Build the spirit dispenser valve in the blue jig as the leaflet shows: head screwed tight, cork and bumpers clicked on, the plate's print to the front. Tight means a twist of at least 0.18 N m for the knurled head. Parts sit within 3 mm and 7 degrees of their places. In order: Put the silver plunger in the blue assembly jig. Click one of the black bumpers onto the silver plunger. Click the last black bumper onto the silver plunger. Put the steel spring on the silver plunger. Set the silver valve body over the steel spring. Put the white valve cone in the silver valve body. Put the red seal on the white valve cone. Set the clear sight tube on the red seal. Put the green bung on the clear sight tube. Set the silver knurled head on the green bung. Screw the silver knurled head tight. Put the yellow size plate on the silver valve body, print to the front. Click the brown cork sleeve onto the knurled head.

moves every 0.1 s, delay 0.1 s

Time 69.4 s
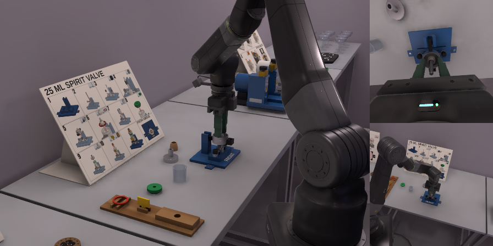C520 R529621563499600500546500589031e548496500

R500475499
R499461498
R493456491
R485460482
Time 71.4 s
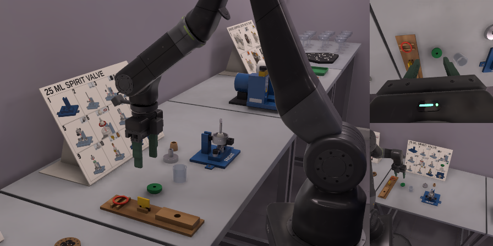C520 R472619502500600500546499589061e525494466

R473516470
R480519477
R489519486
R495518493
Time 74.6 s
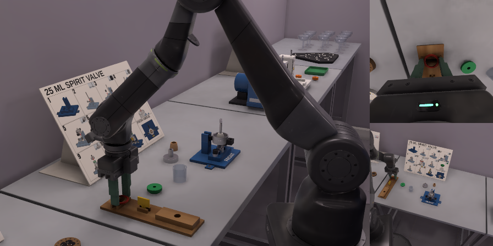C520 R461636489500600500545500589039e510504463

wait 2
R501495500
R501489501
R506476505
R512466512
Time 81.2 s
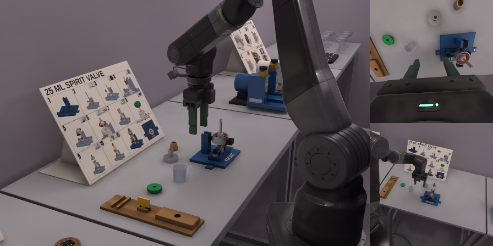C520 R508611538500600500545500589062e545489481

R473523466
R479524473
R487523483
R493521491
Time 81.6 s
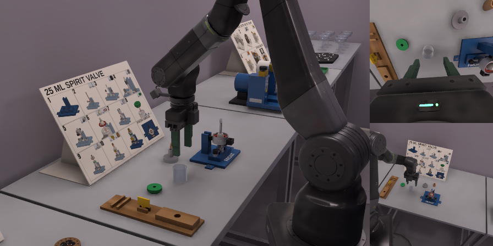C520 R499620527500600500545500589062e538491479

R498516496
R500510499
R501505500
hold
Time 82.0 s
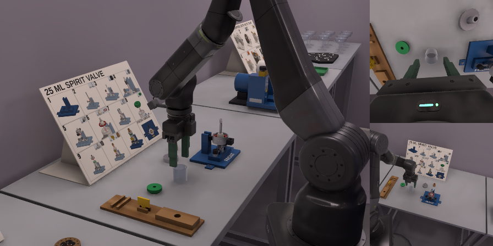C520 R497627526500600500545500589062e532494481

hold
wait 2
R501506499500501500500
R501514498
R501518498
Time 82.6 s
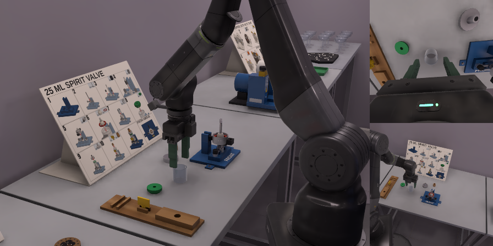C520 R498628526500600500546500589062e532495482

R501517499
R501513499
R501508499
hold
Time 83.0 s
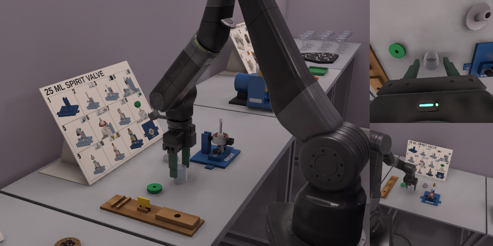C520 R498635525500600500546500589062e527498485

R501500499
R501500499501500500460
R501500499501500500460
R500499499500500500460
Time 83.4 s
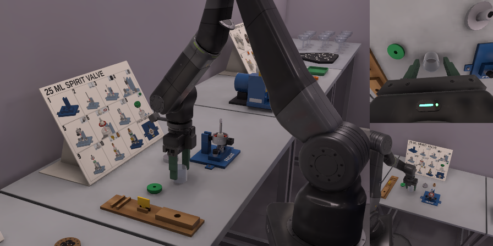C520 R498636525500600500546500589062e527499485

hold
hold
R501499499500500500460
R501499499500500500490
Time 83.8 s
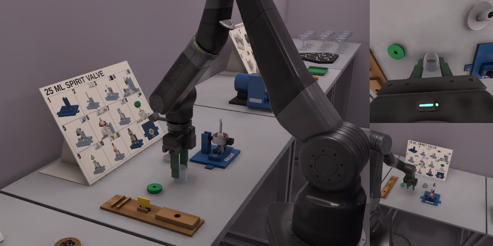C520 R498636525500600500546500589039e527499485

R501499499500500500490
R501499499500500500490
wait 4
R501496499
R501490500
R502475501
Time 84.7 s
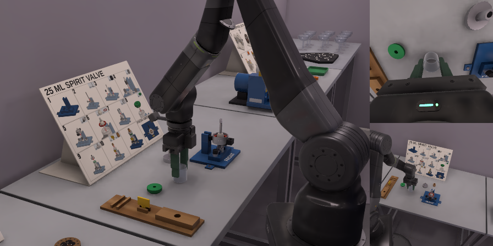C520 R498635525500600500546500589039e527499485

R505462504
R511457511
R517459519
R523465526
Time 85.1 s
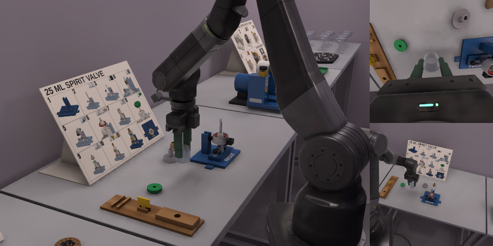C520 R501619529500600500546500589039e536492480

R527471531
R529475533
R529476534
R529476534
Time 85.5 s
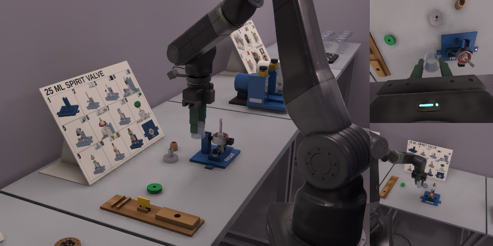C520 R514606545500600500546500589039e549488482

R529477534
R530485534
R529495532
R521511523
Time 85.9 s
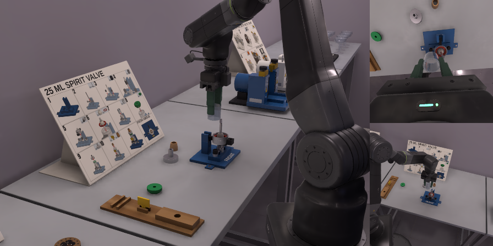C520 R527600559500600499546500589039e553489488

R511524513
R504526504
R501520500
R500512499
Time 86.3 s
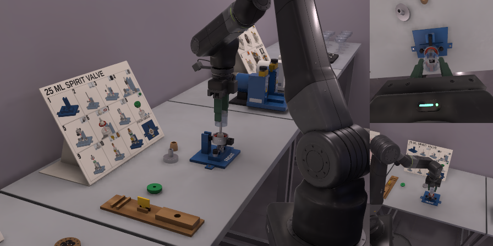C520 R530609563500600500546500589039e551492494

R500508499
R500504499
R500502499
hold
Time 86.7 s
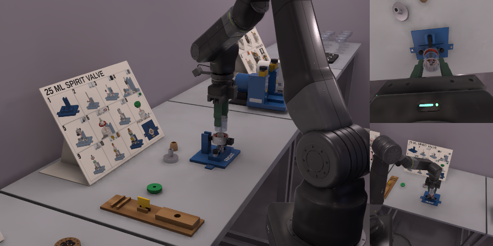C520 R529612563500600500546500589039e551493496

hold
hold
R500504499
R500508499
R500510499
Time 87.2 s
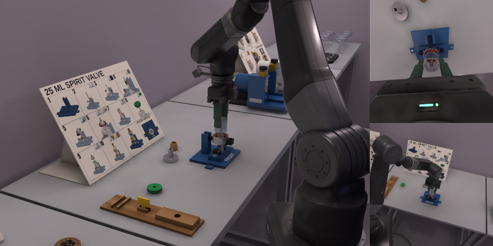C520 R529614563500600500546500589039e550494497

R500508499
R501506499
R501504499
R500502499
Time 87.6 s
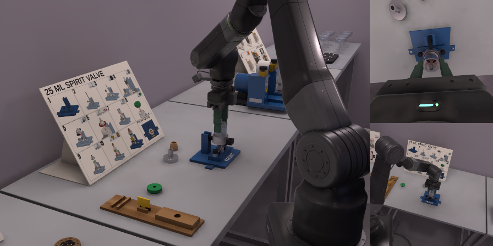C520 R530617563500600500546500589039e549495498

R500501499
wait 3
R500500499500500500514
R500500499500500500512
hold
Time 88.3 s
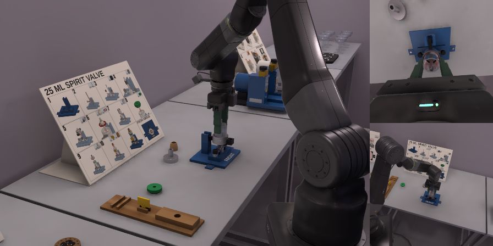C520 R529617563500600500546500589039e549495498

hold
hold
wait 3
R500494499
R500488499
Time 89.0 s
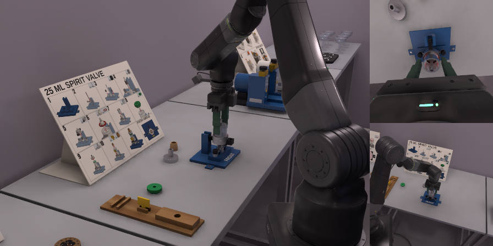C520 R529618563500600500546500589051e549495498

R501484499
R500481499
R497470495
R491462489
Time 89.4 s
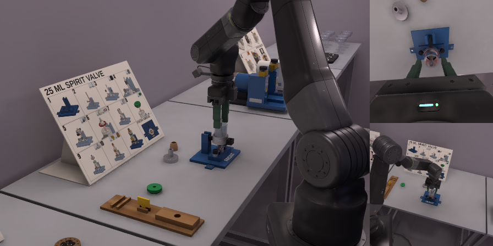C520 R529610563500600500546500589051e552492493

R481473477
R472493467500499500511
R468509463
R468516463
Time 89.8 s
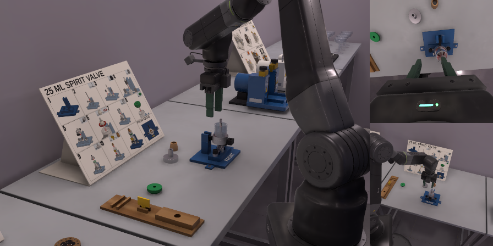C520 R522601554500600500546500589051e552488485

R468519463
R468519462
R468519462
R468519463500500501500
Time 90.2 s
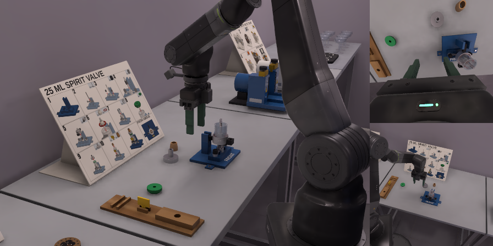C520 R507609539501600500546499589062e545489480

R468519463
R468518463
R469518463
R470519465
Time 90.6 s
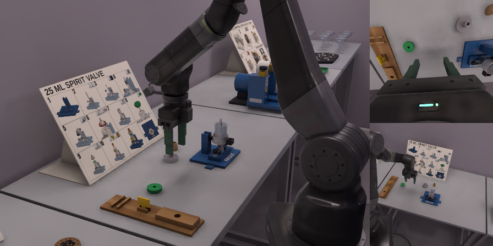C520 R491619521500600501546499589062e533492475

R475521471
R482522478
R490521487
R496518494
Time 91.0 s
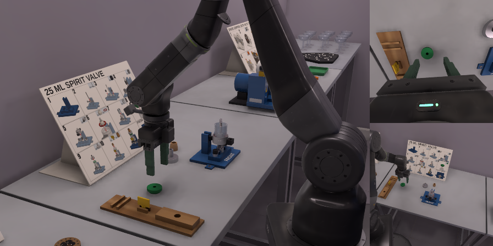C520 R481628510500600501546499589062e524497473

R499513498
R500508499
R500504499
hold
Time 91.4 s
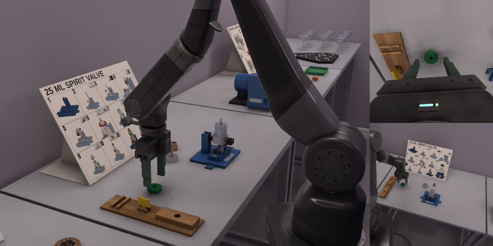C520 R481633509500600500546500589062e521499474

hold
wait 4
R502499500
hold
hold
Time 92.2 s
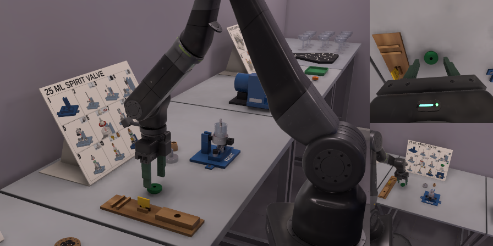C520 R481634509500600500546500589062e521499474

hold
R501506499
R501512499
R501513500
R501509500
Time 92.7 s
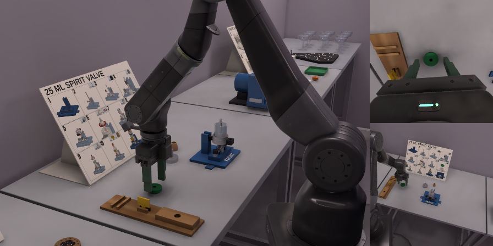C520 R481637509500600500546500589062e519500475

R501504499
R501501499
hold
R501499500500500500460
R501499499500500500460
R501499499500500500460
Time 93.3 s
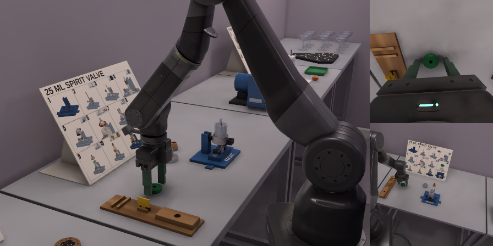C520 R481639509500600500546500589062e517502476

hold
hold
R501499500500500500460
hold
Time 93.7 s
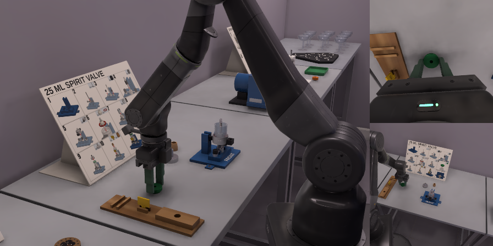C520 R481639509500600500546500589040e517502476

hold
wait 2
R500496499
R502490501
R510480509
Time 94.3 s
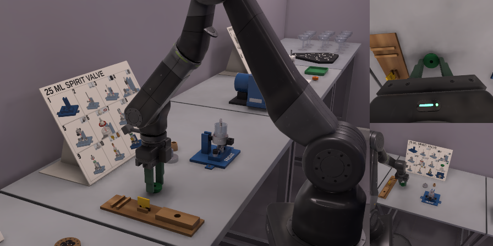C520 R481637510500600500546500589040e518501475

R519471518
R527469528
R532472534
R534474537
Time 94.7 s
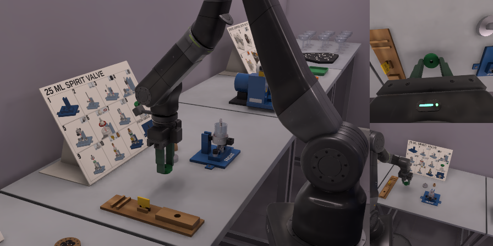C520 R490626519500600500546500589040e527495477

R534473537
R534473536
R534474536
R534474536
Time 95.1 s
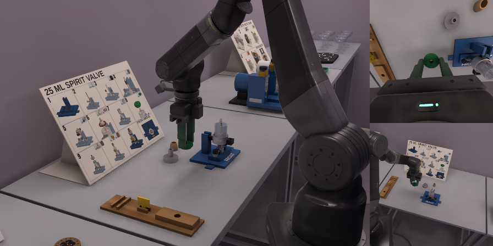C520 R506614537500600500546500589040e543490482

R534474536
R534474536
R533474536
R530477533
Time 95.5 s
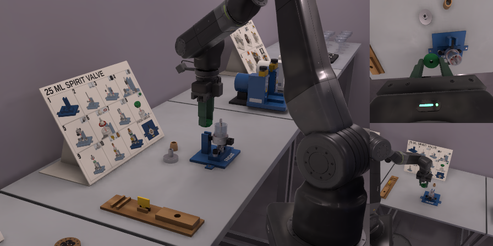C520 R519604551500600500546500589040e549489484

R527482529
R520494521
R513507513
R506512506
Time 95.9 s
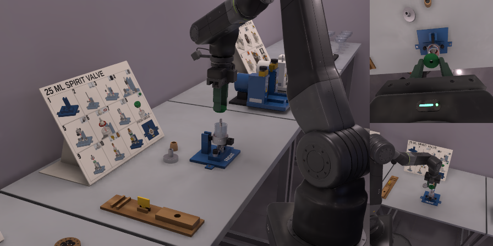C520 R529599562500600500546500589040e554489488

R502509502
R500505499
hold
hold
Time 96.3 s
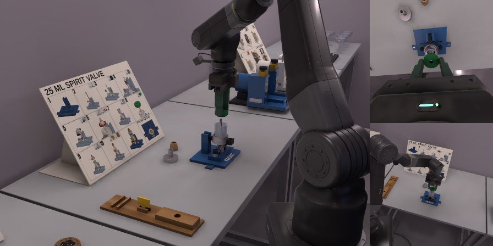C520 R530603563500600500546500589040e553490491

R500500499
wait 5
R500499498
hold
hold
hold
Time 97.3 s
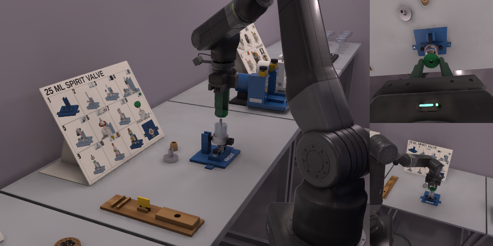C520 R530603563500600500546500589040e553490491

R499501500
R499502500
R500503500
R501504499
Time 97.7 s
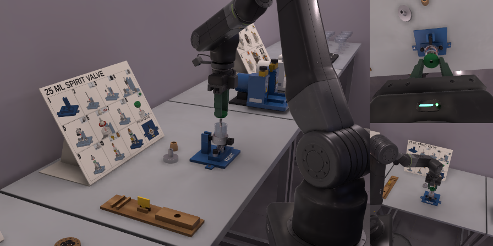C520 R530604563500600500546500589040e553491492

R501506499
R500508499
R500509499
R500510499
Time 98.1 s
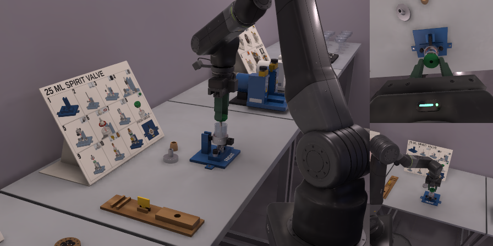C520 R530607563500600500546500589040e552491493

R500509499
R500507499
R500505499
R500504499
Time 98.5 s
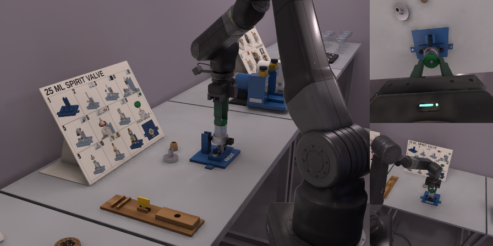C520 R530611563500600500546500589040e551493495

hold
hold
R500501499500500500515
R500501499500500500511
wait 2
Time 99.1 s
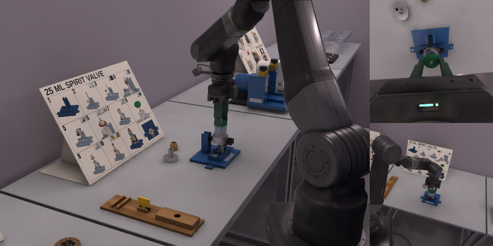C520 R530611563500600500546500589040e551493495

hold
R501499499
hold
hold
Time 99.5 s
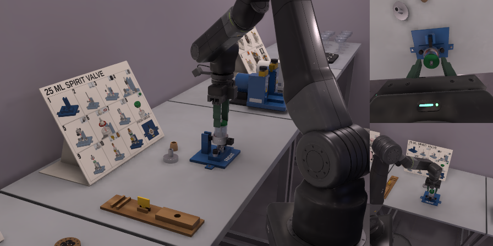C520 R530612563500600500546500589051e551493495

hold
R500494499
R499488499
R494480498501498501500
R488477498501494501500
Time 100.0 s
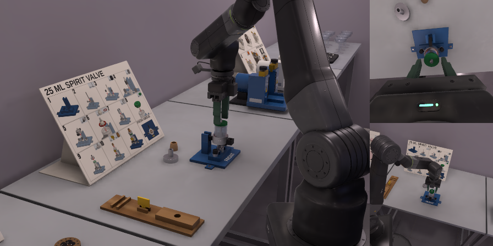C520 R529608563500600500545500589051e551492494

R482486497500488500500
R476501497500483500517
R472511497500481500500
R471513496500481500500
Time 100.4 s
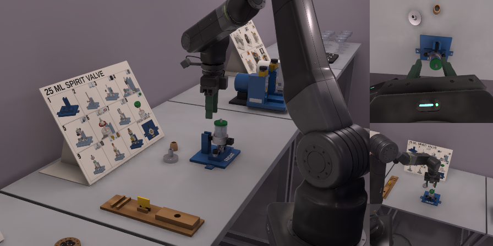C520 R520605562500600500527500596051e550492492

R471514495500481500500
R470514495500481500500
R470514496500481500500
R471514496500481501500
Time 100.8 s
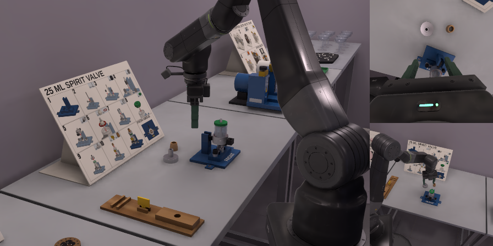C520 R507611561500600500498500600068e542496494

R471514496501481501500
R472515496501482500500
R477516497500484500500
R483517497500486501500
